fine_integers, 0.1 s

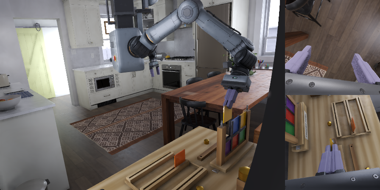R 229 -743 261, -57 -25 -78, -40 92 0, 3. L 347 388 219, 10 -9 -99, -79 -61 -2, 94. Base. Camera -281 -1336 520, 26 93 -26, 95 -29 -8
22890,-74308,26091,5076,-24188,1818,276,34704,38811,21935,27773,-13628,2003,9400,0,0,0

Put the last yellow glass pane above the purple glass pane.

22939,-74285,25172,5081,-24182,1816,0,34708,38809,21937,27772,-13627,2004,9400,-9,-23,-3
